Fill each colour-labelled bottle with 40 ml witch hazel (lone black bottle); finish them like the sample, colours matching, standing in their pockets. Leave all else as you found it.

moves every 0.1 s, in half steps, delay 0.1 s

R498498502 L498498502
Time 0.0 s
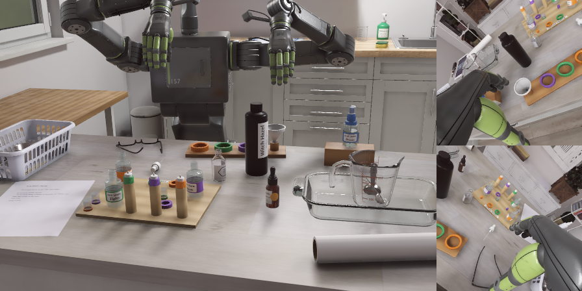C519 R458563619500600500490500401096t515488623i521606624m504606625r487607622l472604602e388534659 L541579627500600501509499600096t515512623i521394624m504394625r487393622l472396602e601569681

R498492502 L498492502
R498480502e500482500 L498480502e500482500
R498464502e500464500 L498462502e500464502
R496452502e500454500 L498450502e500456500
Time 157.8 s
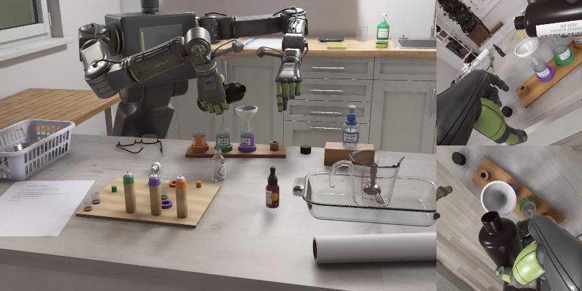C519 R501590619523542588507589456048t515516624i521579625m504580625r488577622l472576609e417573605 L546602625495598480524521595053t515500624i515407625m506457574r490460566l479460559e568549730

hold
hold
R498496502502500502500
hold
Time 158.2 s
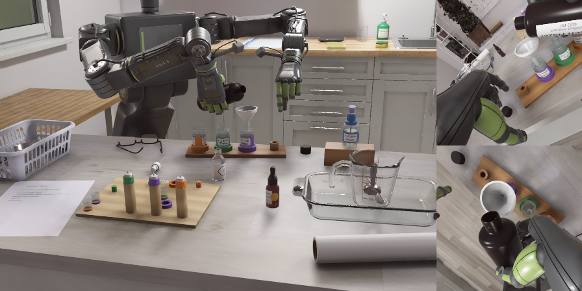C519 R501590619523541588506590456048t515516624i521579625m504580625r488577622l472576609e417572605 L546602625495598480524521595053t515500624i515407625m506457574r490460566l479460559e568549730

hold
R496498500502500502500
hold
hold
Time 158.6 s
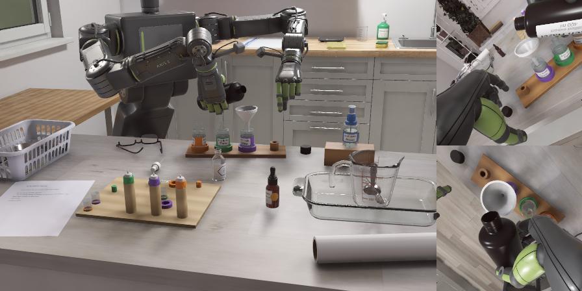C519 R501590619522540589505590458048t515516624i521579625m504580625r488577622l472576609e418572606 L546602625495598480524521595053t515500624i515407625m506457574r490460566l479460559e568549730

hold
R496496500502500502500
hold
hold
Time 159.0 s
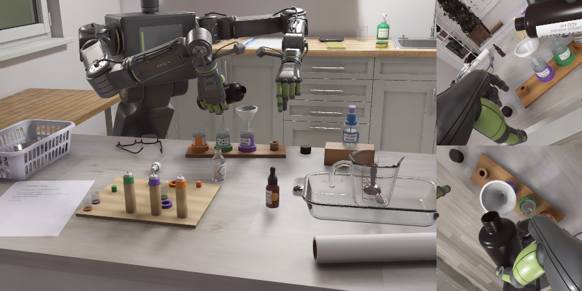C519 R501590619522540589504591459048t515516624i521579625m504580625r488577622l472576609e418572606 L546602625495598480524521595053t515500624i515407625m506457574r490460566l479460559e568549730

hold
hold
R496498502502500502500
R496498502502500504500
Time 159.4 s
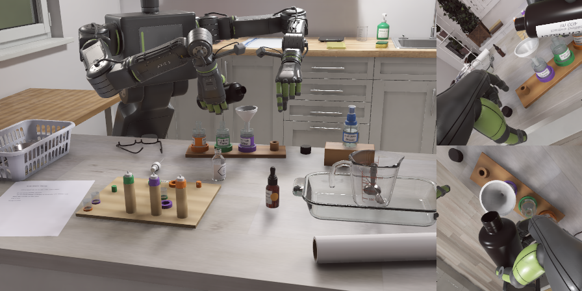C519 R501590619522539589504591459048t515516624i521579625m504580625r488577622l472576609e418572606 L546602625495598480524521595053t515500624i515407625m506457574r490460566l479460559e568549730

R496498500502500504500
R498496500502500502500
hold
R496496500502500502500
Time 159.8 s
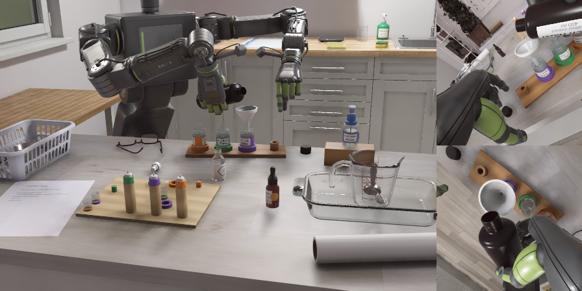C519 R500590619521538590502592460048t515516624i521579625m504580625r488577622l472576609e419572606 L546602625495598480524521595053t515500624i515407625m506457574r490460566l479460559e568549730

hold
hold
hold
hold
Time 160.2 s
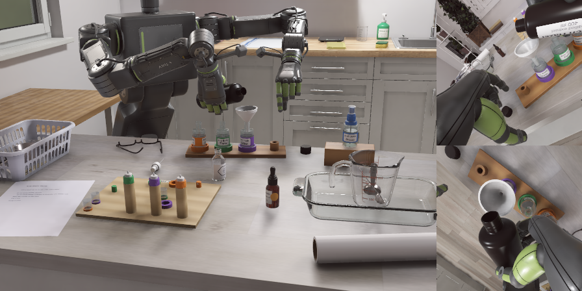C519 R500590619521538590501592461048t515516624i521579625m504580625r488577622l472576609e419572606 L546602625495598480524521595053t515500624i515407625m506457574r490460566l479460559e568549730

R496498502502500502500
hold
hold
hold
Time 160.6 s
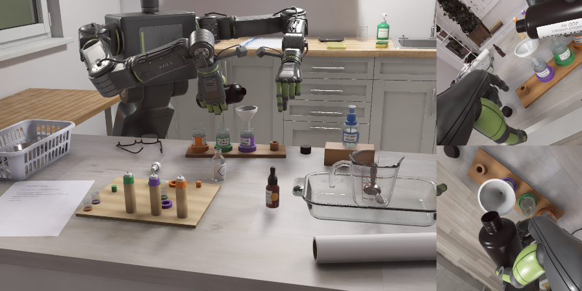C519 R500590619521537591501592462048t515516624i521579625m504580625r488577622l472576609e420572606 L546602625495598480524521595053t515500624i515407625m506457574r490460566l479460559e568549730

hold
hold
R498496500502500502500
hold
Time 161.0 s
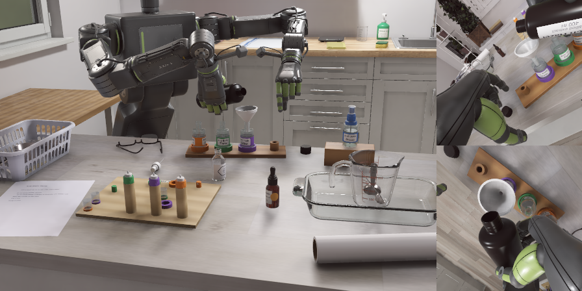C519 R500590619521537591501593462048t515516624i521579625m504580625r488577622l472576609e420572606 L546602625495598480524521595053t515500624i515407625m506457574r490460566l479460559e568549730

hold
hold
Rt506552479i500470492m501481496r500493499l500496500
hold
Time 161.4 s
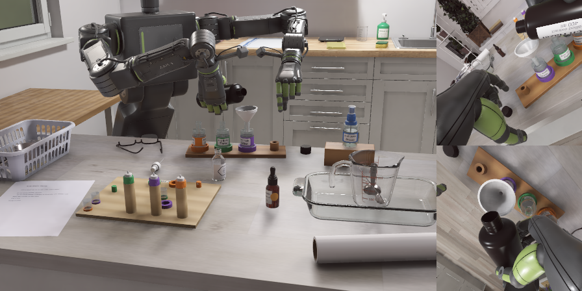C519 R501590619520536591500593463048t515516624i521579625m504580625r488577622l472576609e420572606 L546602625495598480524521595053t515500624i515407625m506457574r490460566l479460559e568549730

hold
hold
hold
hold
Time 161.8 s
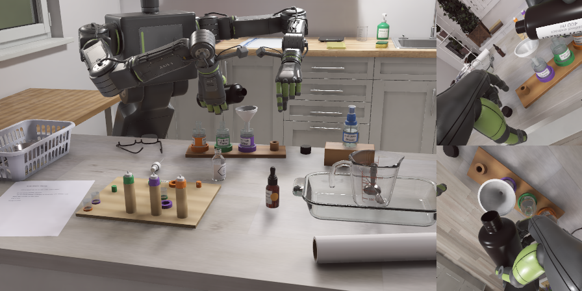C519 R501590619520536591500593463048t516516624i522579625m504580626r487576622l472572609e420572606 L546602625495598480524521595053t515500624i515407625m506457574r490460566l479460559e568549730

hold
hold
hold
R496498500502500502500
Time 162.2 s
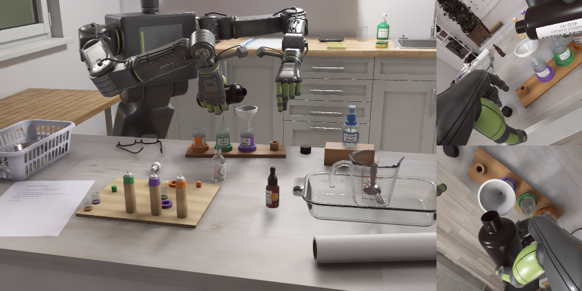C519 R501590619520536591500593463048t516516624i522579625m504580626r487576622l472572609e420572606 L546602625495598480524521595053t515500624i515407625m506457574r490460566l479460559e568549730

hold
R496496502502500502500
hold
hold
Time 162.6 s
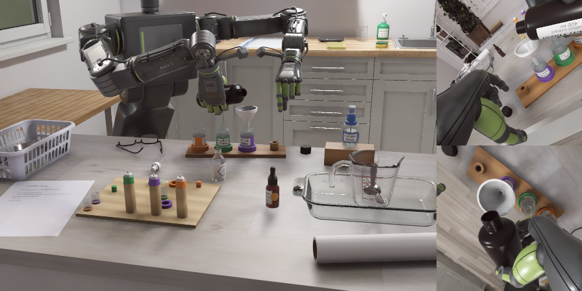C519 R500590619520535591499593464048t516516624i522579625m504580626r487576622l472572609e421572606 L546602625495598480524521595053t515500624i515407625m506457574r490460566l479460559e568549730

hold
R496498500502500502500
hold
hold
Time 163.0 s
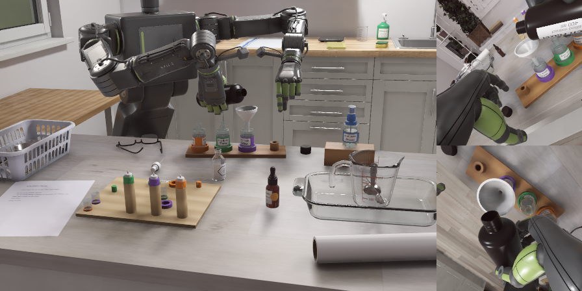C519 R500590619520535592499594465048t516516624i522579625m504580626r487576622l472572609e421572607 L546602625495598480524521595053t515500624i515407625m506457574r490460566l479460559e568549730

hold
hold
hold
hold
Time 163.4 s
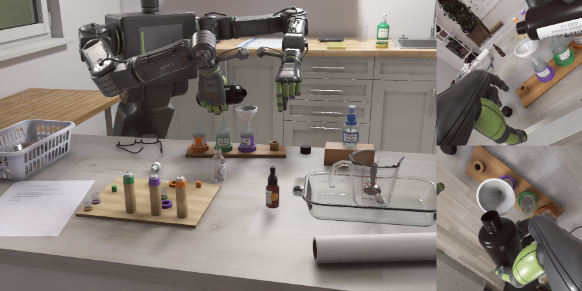C519 R500590619520535592498594465048t516516624i522579625m504580626r487576622l472572609e421572607 L546602625495598480524521595053t515500624i515407625m506457574r490460566l479460559e568549730

hold
hold
R496496500502500502500e502488498
Re500482496
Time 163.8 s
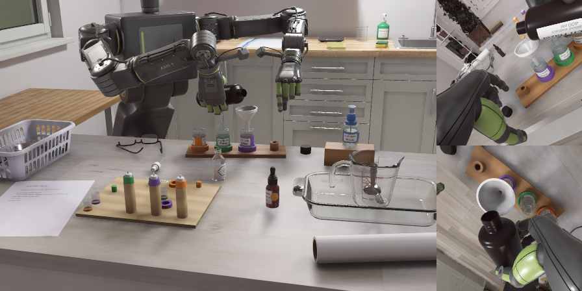C519 R500590619520535592498594465048t516516624i522579625m504580626r487576622l472572609e421572607 L546602625495598480524521595053t515500624i515407625m506457574r490460566l479460559e568549730

R498496500502500502500
Re502490500
hold
hold
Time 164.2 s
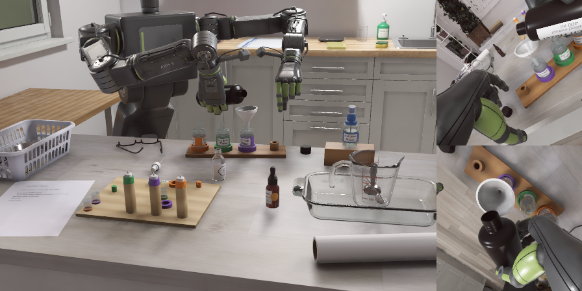C519 R501590619519533592497594466048t516516624i522579625m504580626r487576622l472572609e421569606 L546602625495598480524521595053t515500624i515407625m506457574r490460566l479460559e568549730

hold
hold
hold
hold
